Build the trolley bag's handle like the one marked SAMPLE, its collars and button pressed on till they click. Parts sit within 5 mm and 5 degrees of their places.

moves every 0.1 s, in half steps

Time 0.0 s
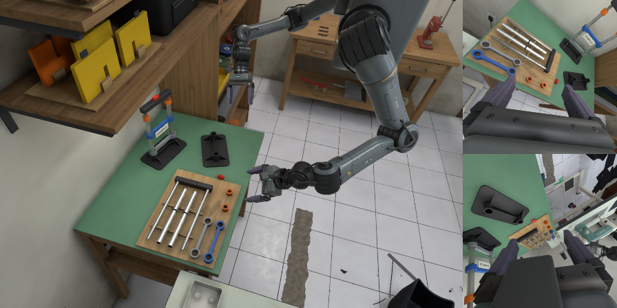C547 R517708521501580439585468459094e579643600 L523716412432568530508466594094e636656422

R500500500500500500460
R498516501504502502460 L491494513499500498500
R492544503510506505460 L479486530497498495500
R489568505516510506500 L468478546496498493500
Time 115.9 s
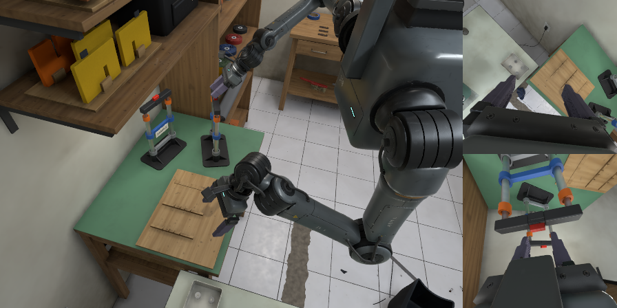C547 R487685509433574492512500401044e590595550 L492682358457590497469489594094e592673338

hold
R500502500500498500469
hold
hold
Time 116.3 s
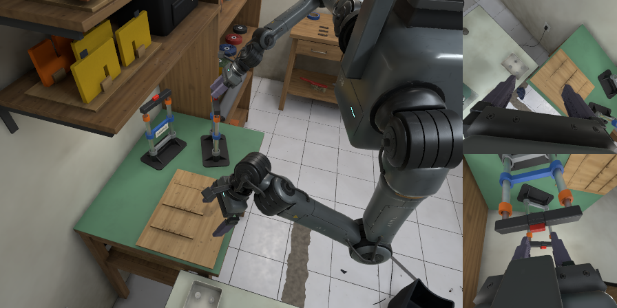C547 R487685509433574491513500401044e590595550 L493682358457590497469489594094e592673338

hold
hold
hold
hold
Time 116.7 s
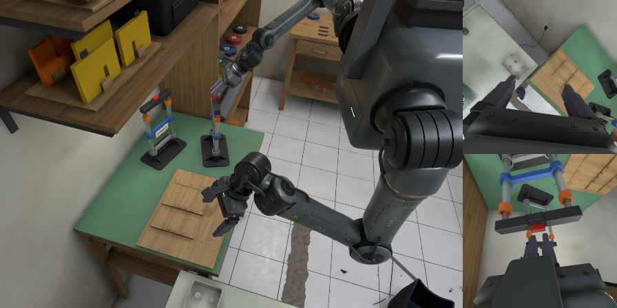C547 R487685509434574491513500401013e590595550 L493682358457590497469489594094e592673338

R500504500
R500510500
R500518500
R500520500
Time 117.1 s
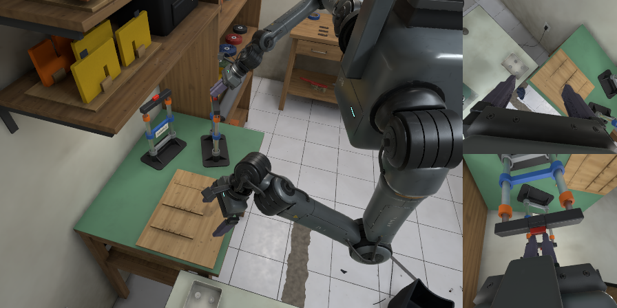C547 R486687509433573491513500401013e589596549 L492682358457590497469489594094e592673338

R503524501
R507530500
R510532501
hold
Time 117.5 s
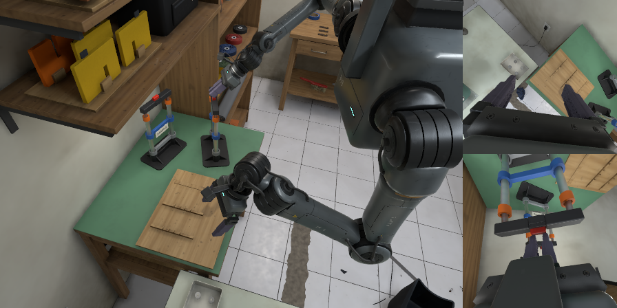C547 R485687509431572491513500401013e589597549 L492682358457590497469488594094e592673338

R512534500
hold
hold
hold
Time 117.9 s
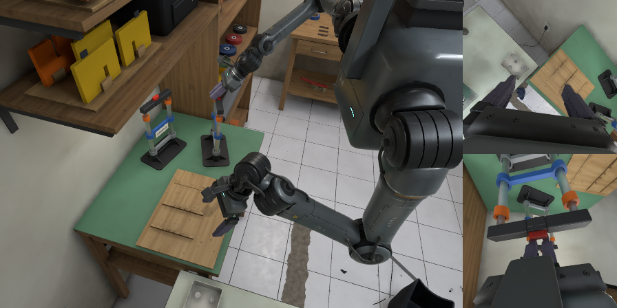C547 R486690509433573491513500401013e589599549 L492682358457590497469489594094e592673338

hold
R507502500
R507498500
R504494500
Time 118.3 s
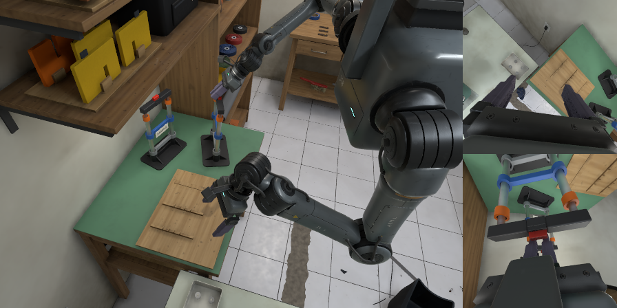C547 R487690509433574491513500401013e589599549 L493682358457590497469489594094e592673338

R502490499
R500490500
R500492500
R500492500
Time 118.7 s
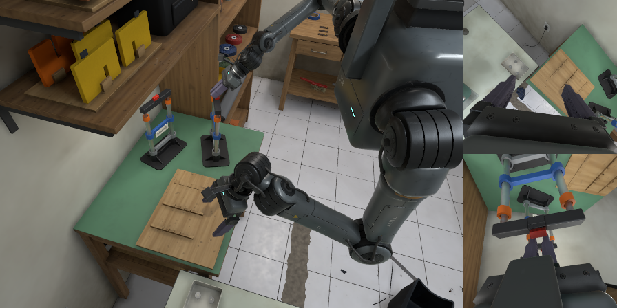C547 R487688509434574491513500401013e589597549 L493682358457590497469489594094e592673338

R501492502
R501490502
R500490500
R499490498
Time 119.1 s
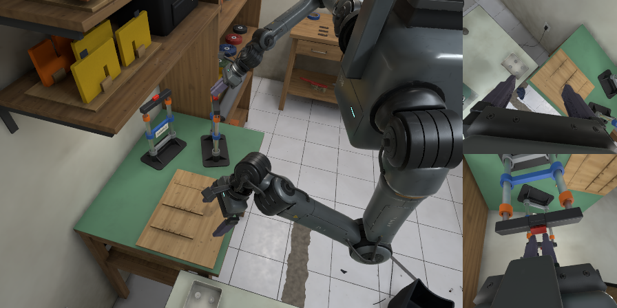C547 R487686509434574491513500401013e590595549 L493682358457590497469489594094e592673338

R499492498
R500496500
hold
hold
R502500499498500508529
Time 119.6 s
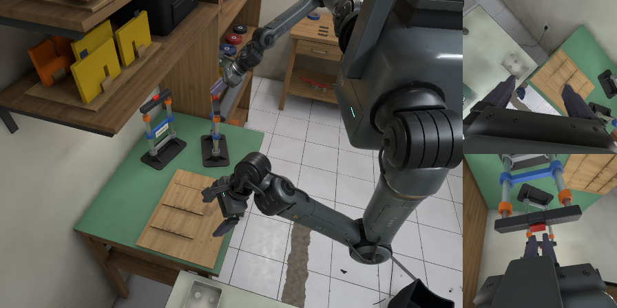C547 R487685509433574491513500401013e590594550 L493682358457590497469489594094e592673338

R503498501497500521500
R503498501495502529500
R503496501495502534500
R504496500496500535500
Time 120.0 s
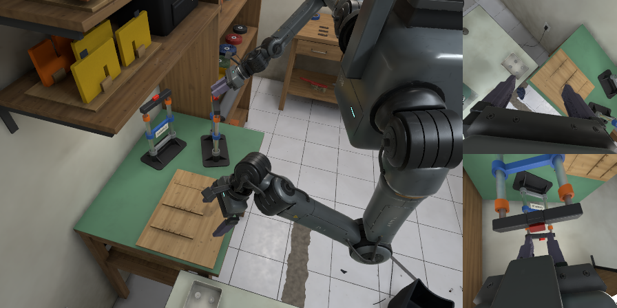C547 R487684509420559489513499401037e591594550 L493682358457590497469489594094e592673338

R504496502496500538500
R503496501496500538500
R503498501495500537500
R503498501495502537500
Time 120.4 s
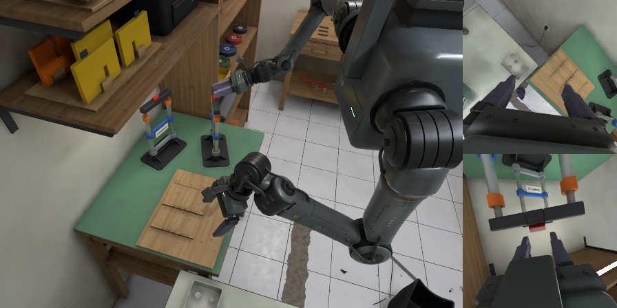C547 R488684509407535488513500401042e593604548 L493682358457590497469489594094e592673338

R503500501496502538500
R504504500496500538500
R504504500495500537500
R504504500495502537500
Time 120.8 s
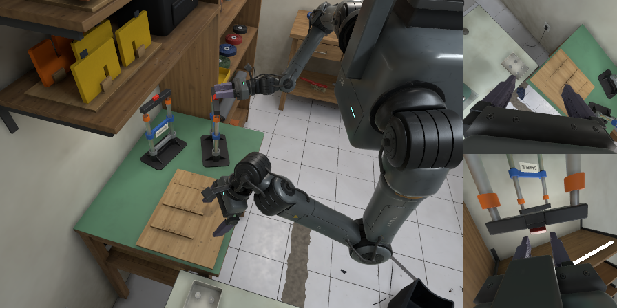C547 R489684509401507487513500401042e595620543 L493682358457590497469489594094e592673338

R503504501495502537500
R503506501495500537500
R504506502495500537500
R504506500496500535500
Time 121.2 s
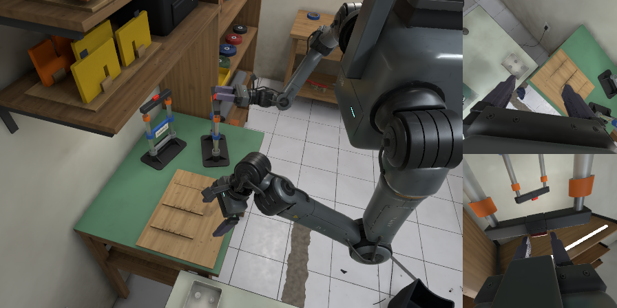C547 R490685510403479488513499401042e596639533 L493682358457590497469489594094e592673338

R503504498496502535500e498584426
R503504501496502531500e502576421
R504506500496500524500
R503502501499500513500
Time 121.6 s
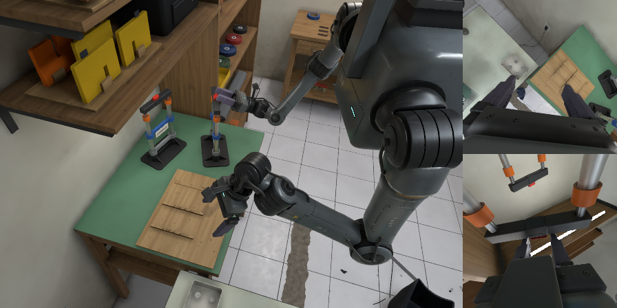C547 R491686509411457489512500401042e596655517 L493682358457590497469489594094e592672338

R498500501e503512486
R499500503
hold
R500500500500500500460
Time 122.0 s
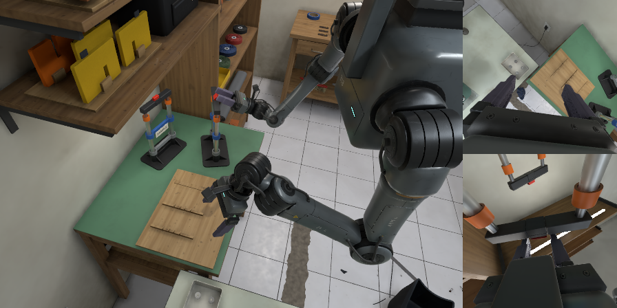C547 R491687510411455489512500401042e596656515 L493682358457590497469489594094e593672338

R498500501500500500460
R500500500500500500460
hold
R500500500500500500470
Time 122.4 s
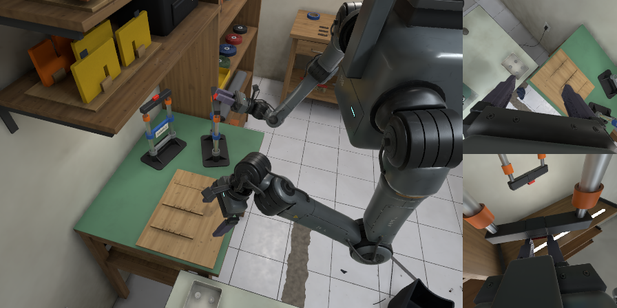C547 R491687510411455489512500401029e596656515 L493682358457590497469489594094e593672338

hold
R498498501499500498500
R498496501501500487500
R498494501504500476500e530448559
R498494501504500469500
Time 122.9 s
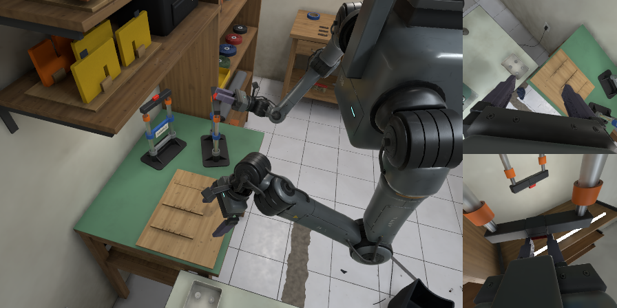C547 R491686510407464489512500401029e599650522 L492682358457590497469489594094e592672338

R498496497504500465500
R496500498504500465500
R494500499505498466500
R494502499504498465500
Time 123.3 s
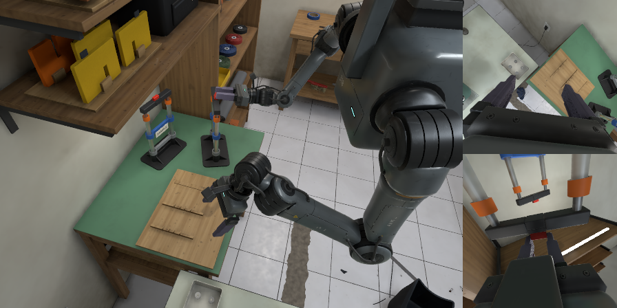C547 R490685509401489488512499401029e601634536 L493682358457590497469489594094e592673338

R493502500504500465500
R492502498505500466500
R492502498505500466500
R493504500504500469500
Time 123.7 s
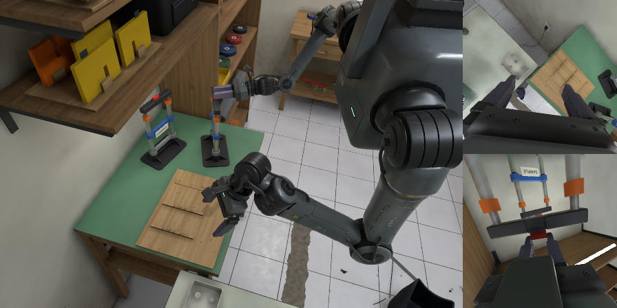C547 R488686509402516489512500401029e598619544 L493682358457590497469489594094e592673338

R494504499503500472500
R496504498
R497504499
hold
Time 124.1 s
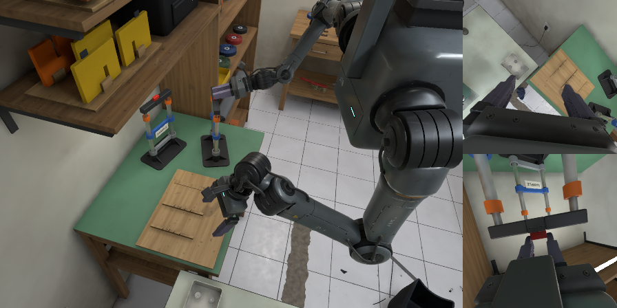C547 R487687509405529489512500401029e596613546 L493682358457590497469489594094e592673338

R500502500
hold
hold
hold
R500504500
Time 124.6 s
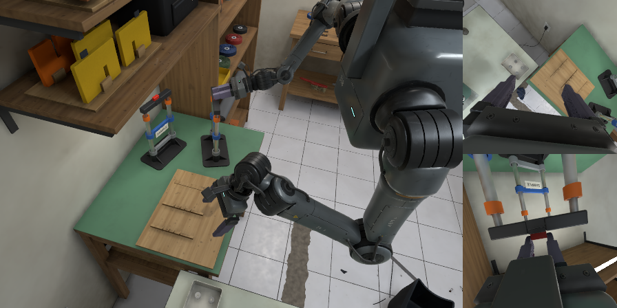C547 R487687509405528489512500401029e596613546 L493682358457590497469489594094e592673338

R500506500
R501512502
R503518501
R507526500501500497500
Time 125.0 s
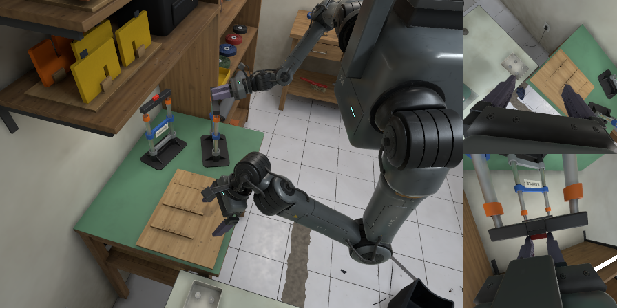C547 R487688509404526488512499401029e597615545 L492682358457590497469488594094e592672338

R510532501501500494500
R513534501
R514534500
R514536500
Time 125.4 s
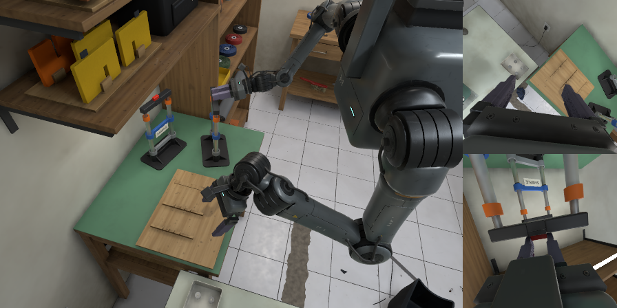C547 R487688509404524488512499401029e597616545 L492682358457590497469488594094e593672338

hold
hold
R520540502504502483500
R527544502505502478500
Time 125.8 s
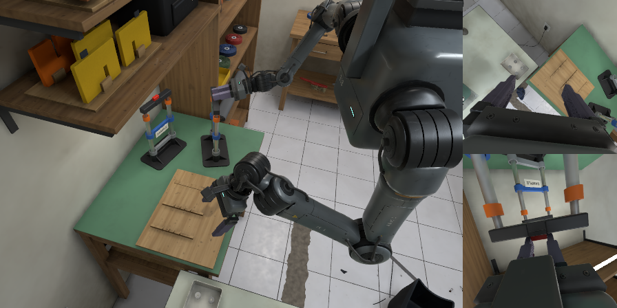C547 R487688509404526489512500401029e597616545 L492682358457590497469488594094e593672338

R527548502505502478500
R523548502504502481500
R520548502
R520546502502502485500
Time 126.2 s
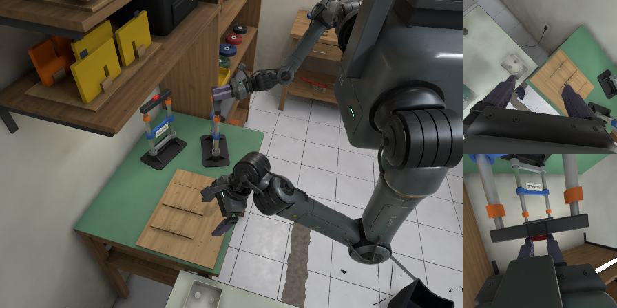C547 R488689509405529489512500401029e597614546 L492682358457590497469488594094e593672338

R514534500502502489500
R506522498502500492500
R499508498500500496500
R494496499499500498500
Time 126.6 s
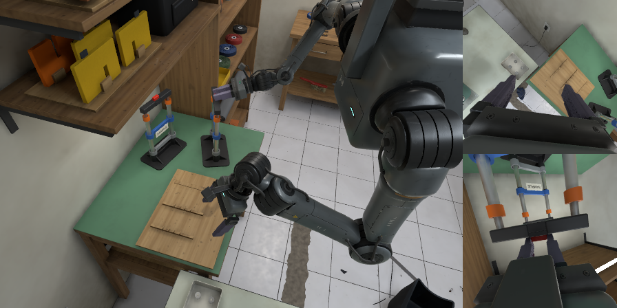C547 R488689509405529489511500401029e597614546 L492682358457590497469489594094e592673338

R496492498
R497490499
R498494501
hold
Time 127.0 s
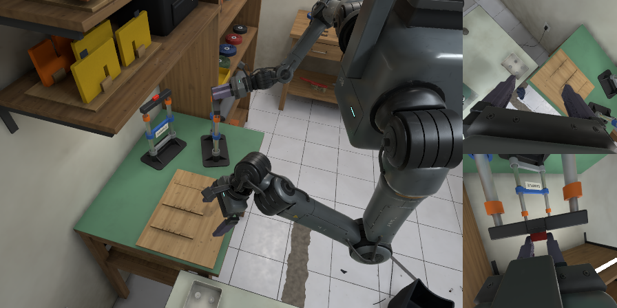C547 R487687509405530489512499401029e596612546 L493682358457590497469489594094e592673338

hold
R504480488498502497500
R511464472495504492500
R525480453490510485500
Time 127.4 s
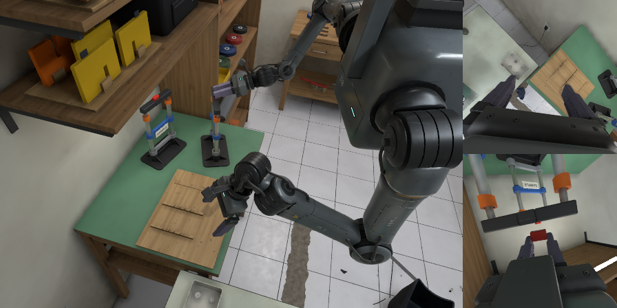C547 R489682505406534491509496400029e595608547 L492682358457590497469488594094e592673338

R543508442486516478500
R555538448483518473500
R555556467483520473500
R550566482484522475500
